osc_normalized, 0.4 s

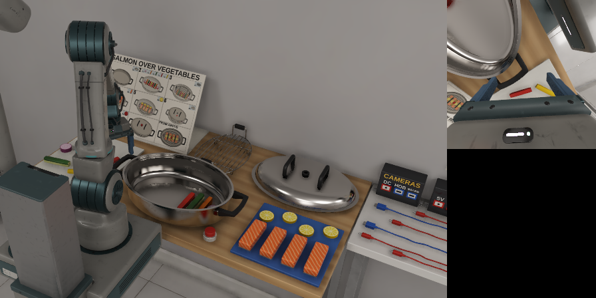R 333 144 123, 0 -1 -100, -83 56 0, 107. Base. Camera -764 -697 1067, 77 32 -56, 41 -91 4

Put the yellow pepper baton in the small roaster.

[-0.044, 0.573, -0.117, 0.000, 0.005, -0.569, -0.95, 0.000, 0.000, 0.000]
